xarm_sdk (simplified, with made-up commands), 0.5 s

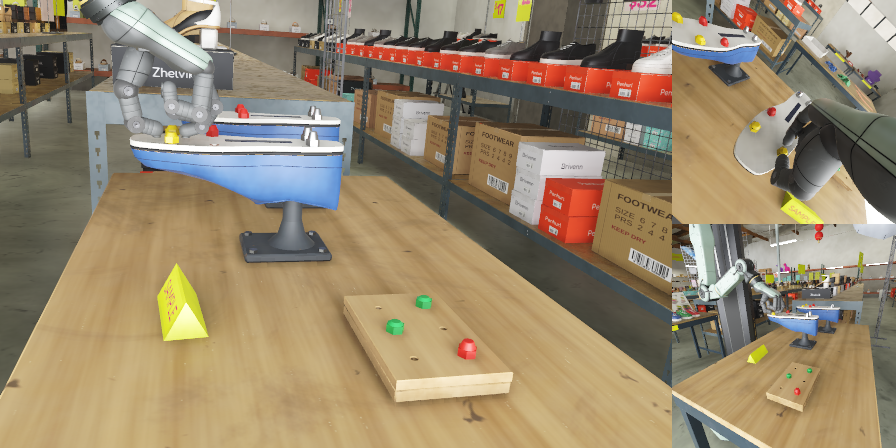R 185 345 161, 0 -1 -100, 20 98 -1, 8, tips 23 37 128, 25 76 131, 8 52 84, -14 49 75. Base. Camera 932 64 297, -77 56 -29, 57 82 6
arm.set_servo_cartesian([184.7, 344.5, 161.5, -179.6, 0.1, 168.7])
arm.set_gripper_position(57)
arm.move_thumb(22.8, 37.2, 128.2)
arm.move_index(24.5, 75.8, 130.7)
arm.move_middle(7.9, 52.3, 84.5)
arm.move_ring(-13.6, 48.6, 75.3)
base.move(0.0, 0.0, 0.0)

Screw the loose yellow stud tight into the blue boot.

arm.set_servo_cartesian([183.7, 347.9, 161.0, -179.7, -0.5, 208.7])
arm.set_gripper_position(56)
arm.move_thumb(22.5, 37.3, 129.0)
arm.move_index(24.5, 75.9, 130.6)
arm.move_middle(7.9, 52.2, 89.6)
arm.move_ring(-13.6, 48.7, 78.7)
